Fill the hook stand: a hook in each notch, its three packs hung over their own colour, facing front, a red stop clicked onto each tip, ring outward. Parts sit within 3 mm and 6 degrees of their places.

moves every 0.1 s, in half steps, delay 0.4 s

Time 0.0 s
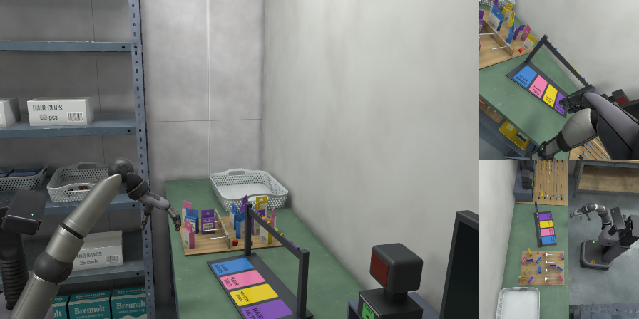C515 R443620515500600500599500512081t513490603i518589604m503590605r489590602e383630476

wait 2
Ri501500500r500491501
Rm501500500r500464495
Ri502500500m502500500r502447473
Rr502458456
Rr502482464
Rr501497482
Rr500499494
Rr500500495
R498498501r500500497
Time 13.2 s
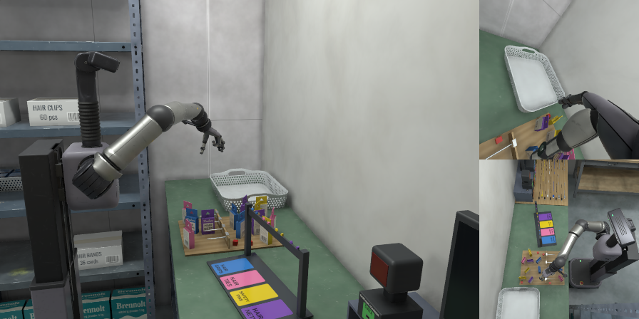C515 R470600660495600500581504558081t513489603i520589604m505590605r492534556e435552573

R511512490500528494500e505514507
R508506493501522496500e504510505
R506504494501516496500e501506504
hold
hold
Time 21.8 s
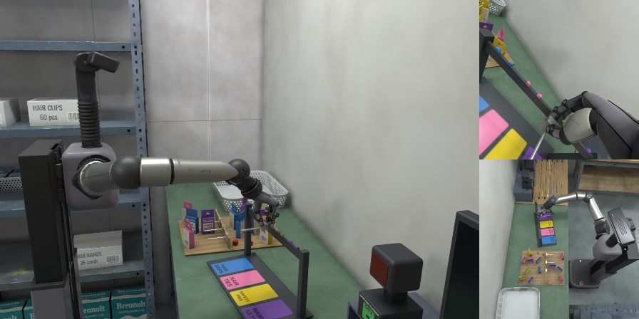C515 R524620523499600501593500537007t512528604i521548606m506548605r492535547e433572493

R520508472
R508510487
R502508493
hold
R498502501
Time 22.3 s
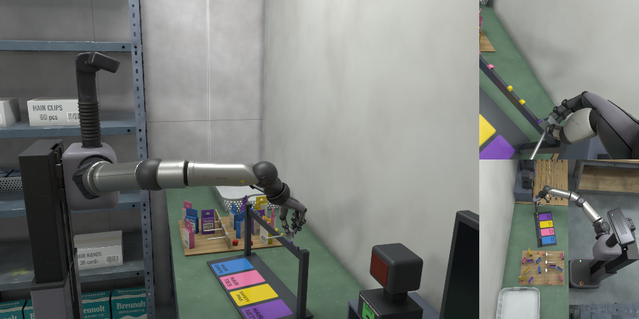C515 R538617506499600501592500539007t512528604i521548606m506548605r492535547e444577504

hold
hold
hold
hold
hold
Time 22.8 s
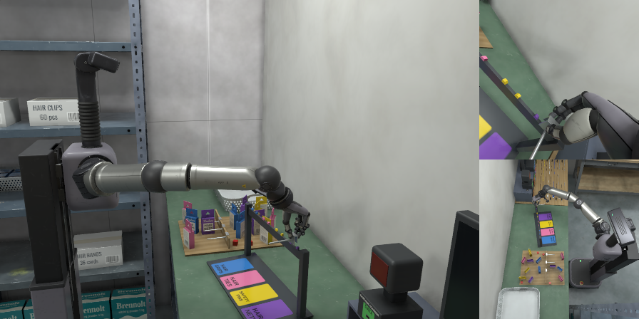C515 R539619504500600501592500539007t512528604i521548606m506548605r492535547e446579506

R497496503
hold
R495496504
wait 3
Rt502514496m499494498r500501500
hold
R499502504501504497500
R500506506505506496500
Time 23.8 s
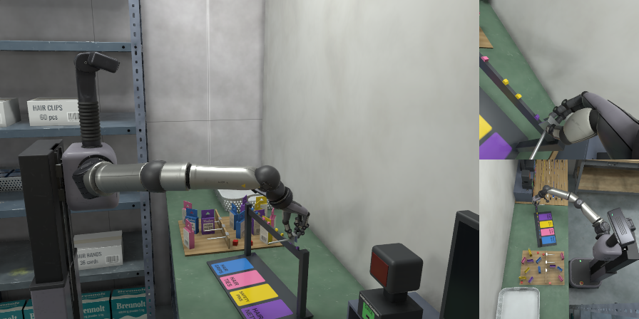C515 R539619505500600501592500539007t512528604i521548606m506548605r492535547e445578505

R499512504
R499514503
R499516504
R502516506
R502520506
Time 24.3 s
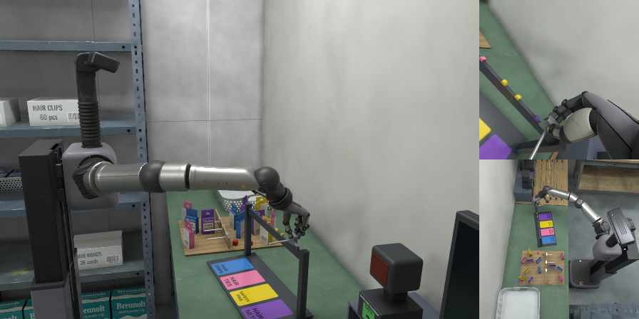C515 R539620505501600502593498537007t512529605i521548606m505549606r492536547e445578505

R501522504
R499524503
R496524501
R496518501
R498512501
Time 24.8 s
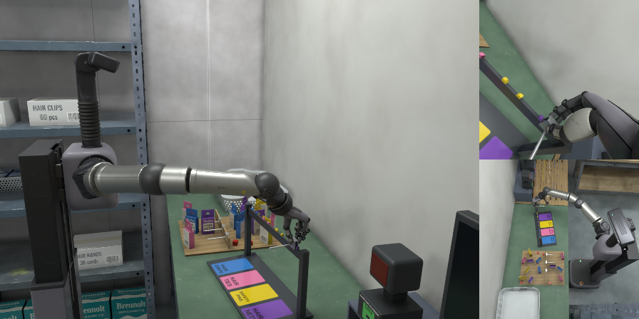C515 R540624505501600503593498536007t512529605i521548606m505549606r492536547e445580504

hold
hold
R497500503
hold
hold
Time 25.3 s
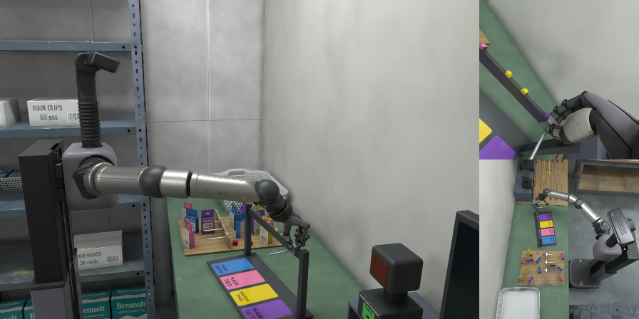C515 R540628505501600503593498536007t512529605i521548606m505549606r492536547e445582504

hold
Rt501507498i499497499m500497499
R499496503t501500500i500499500m500499500
R499490503t500498500i500502500m500502500
R497482503t500497500i500503500m500503500
R494464506t500497500i500504500m500504500
R490450519t500496500i500506500m500506500r500499502e488480490
R476450551500502500500t500498499m500504499r500498505
R458460590i499502499m500502499r500498506
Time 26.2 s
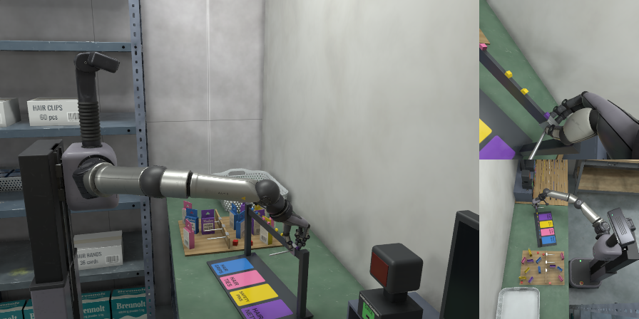C515 R540628505501600503593498536011t512526605i521549606m505550606r492536547e445582504

R440474624498504501500r500499505
R430482647r500500504
R423486659500504500500t500500501r500500502e469448490
R423488664500504500500e479448506
R422488666500506500500r500500501e491446522
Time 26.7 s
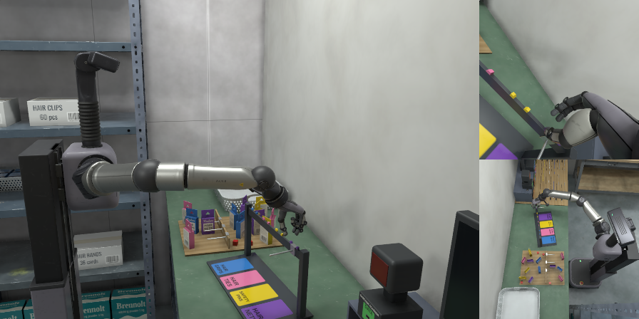C515 R536620514501600503593498535019t512523604i520555605m505555605r492534552e441577501

R422488666
R422492666501506502500
R423498664501506502500
R425508663499506503500e516444586
R424520661499506503500e520454597
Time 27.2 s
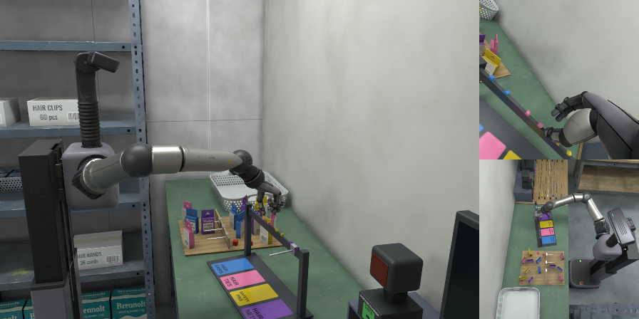C515 R521617549502600501595498532019t512523605i520555605m505555605r492534555e435563501

R424532661e523464606
R425540659500506500500e524470619
R425544659500506500500e523480628
R427548658500506500500e519490636
R425550659500506500500e515502641
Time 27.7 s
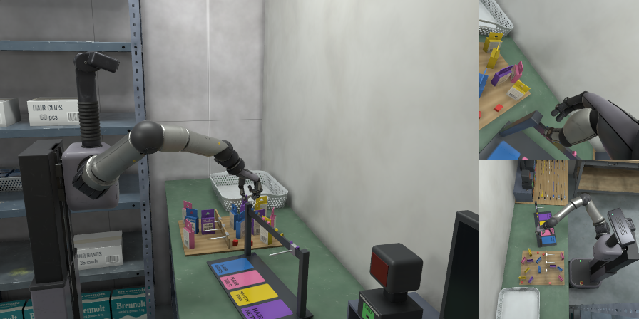C515 R506620581500600500596499528019t512523605i520555605m505555605r492534556e438552518

R425550659e509514643
R427554656500504500500e503524644
R429562651501504502500e500540640
R439582626e500554630
R452602598e503566607
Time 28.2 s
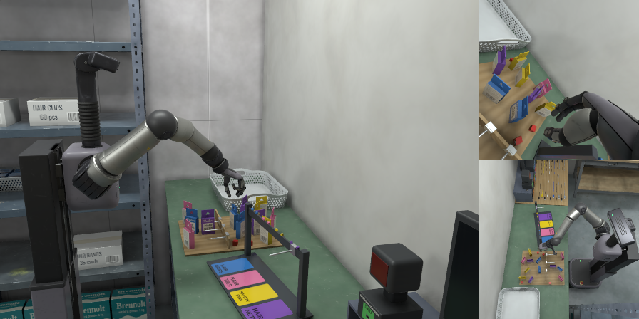C515 R492629612500600500597500525019t512523605i520555605m505555605r492534556e442550545

R470610558e506566581
R483606530e508562557
R493584509e508550535
R496562501
R500538500
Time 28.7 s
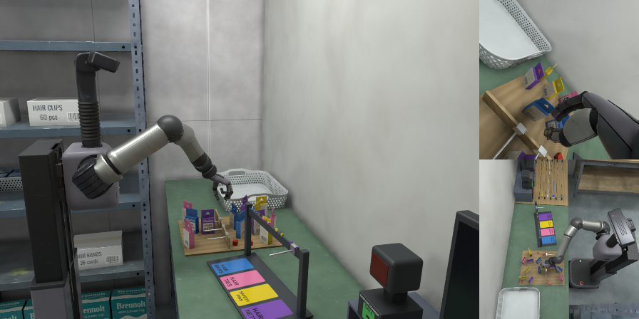C515 R481644635499600499597501523019t512523605i520555605m505555605r492534556e443557566

R498522501
hold
R497506499
hold
hold
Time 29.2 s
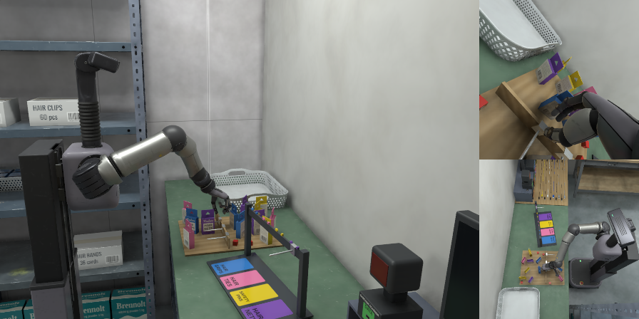C515 R480659638499600500597501523019t512523605i520555605m505555605r492534556e444567574

hold
hold
hold
R500498500
R501498497
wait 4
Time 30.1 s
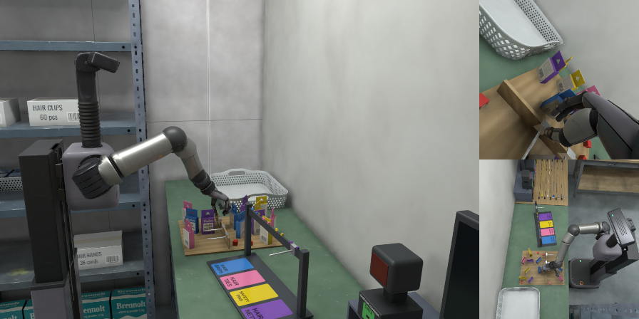C515 R480660638500600500597500523019t512523605i520555605m505555605r492534556e444568574

R497514499
R496528495499500498500
R494534496
R497528497
hold
R498508501
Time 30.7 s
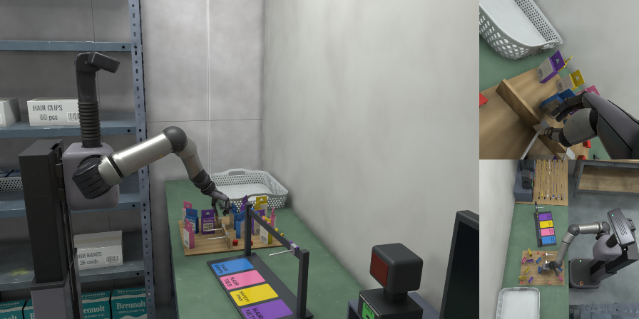C515 R480660637500600500597500523019t512523605i520555605m505555605r492534556e444569575

hold
hold
hold
Rt500506500i500497500m500496500
Ri500496500m500495500
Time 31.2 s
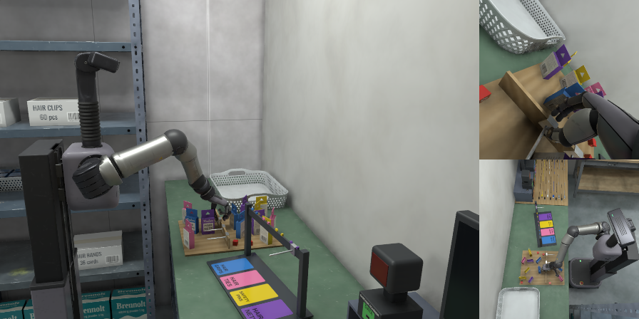C515 R480665637500600500597500523019t512523605i520555605m505555605r492534556e444571576

Rt500506499i500496500m500495500
Rt500506499i500496500m500495500
Rt500501500i500496500m500499500
Rt500502499i500499500m500499499
Rt501507498i500498499m500497498r500500499
Rt501513495i499496498m500494497r500500497
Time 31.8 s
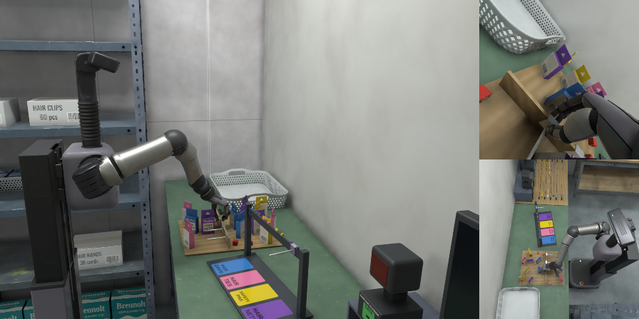C515 R480665637500600500597500523011t512528605i520551605m505551605r492534556e444571576

R498496501t502514495i499495498
R498482501m499494498
R498462501t501512496i499494498m499493497r500500498
R499440498r500500498
R501420496r500500498e495452470
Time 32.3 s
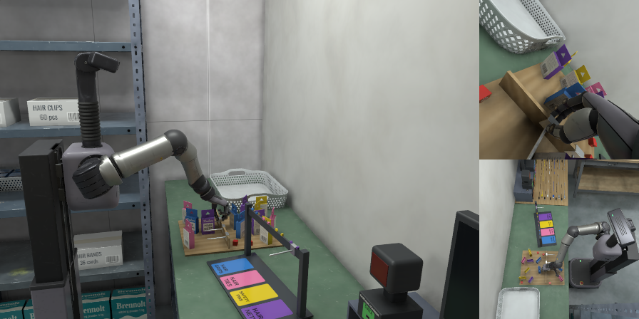C515 R480665637500600500597500523008t513530604i520550605m506550605r492534554e444571576

R508392480500498500500e494436449
R516370462r500500498e493424426
R529360434500494500500e492418401
R538364412500492500500e491426380
R547376389500490500500m500494498r500501498
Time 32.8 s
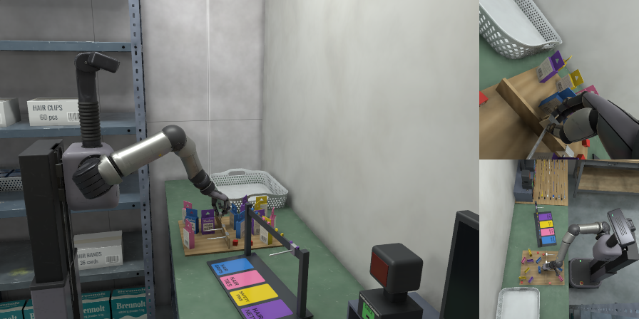C515 R480656636500600500597500523007t513530604i520550605m505550605r492534551e443563572

R555392376500490500500
R560406366498490501500
R564422358498490501500e488492355
R567438350498490501500r500501499e488510355
R568454346500490500500e488526362
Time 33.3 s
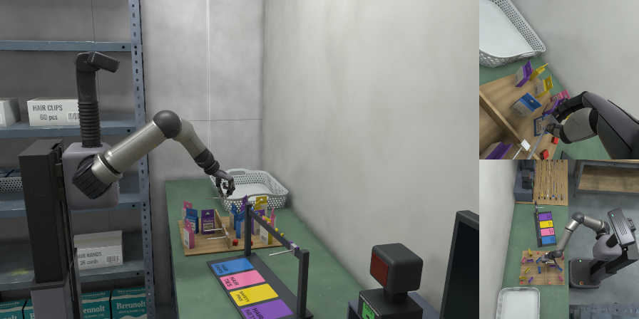C515 R487630621501600500596499527007t513530604i520550605m505550605r492535548e441549549

R570472345500490500500e487536375
R566484353500490500500e486544390
R560496370498492501500e488544413
R550502391498494501500
R534510424
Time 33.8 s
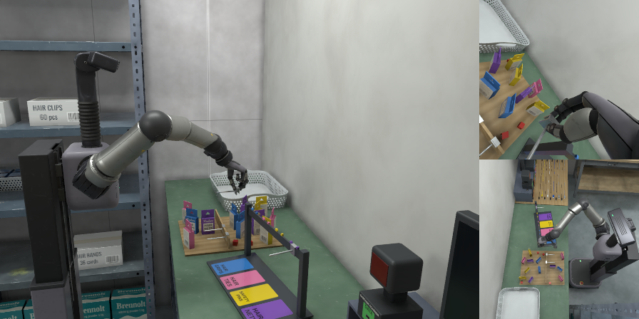C515 R499617595500600500594500533007t513530604i520550605m505550605r492536547e439549526

R521516452
R509516478
R504512492
R499508498
hold
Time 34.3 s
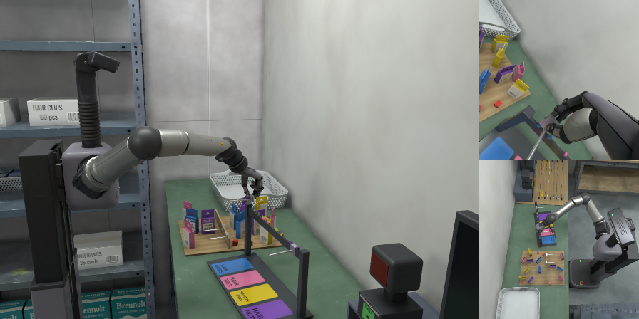C515 R511616569500600500592500538007t513530604i520550605m505550605r492536547e437558508

hold
hold
hold
hold
hold
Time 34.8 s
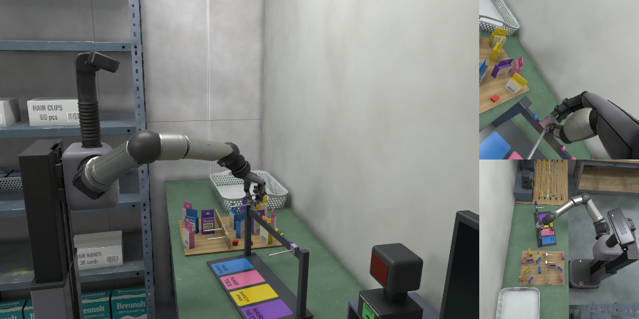C515 R512618566500600500592500538007t513530604i520550605m505550605r492536547e437558507

R498498505
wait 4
R497504503503498497500
R498512505504496494500
R498518505
R499520503
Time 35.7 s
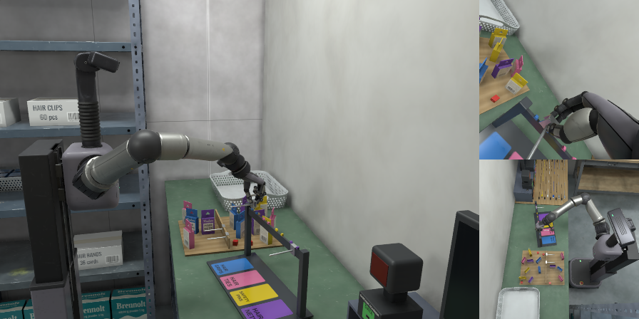C515 R512618567500600500592500538007t513530604i520550605m505550605r492536547e437558507

R501518504
R503518503
R501520504
R501524504
R499524503
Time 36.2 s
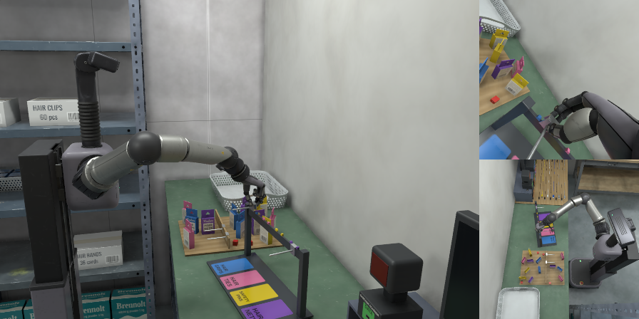C515 R512621567502600502592497540007t513530604i520550605m505550605r492536547e437559507

R499524503
R496520501
R496514501
hold
R499502503
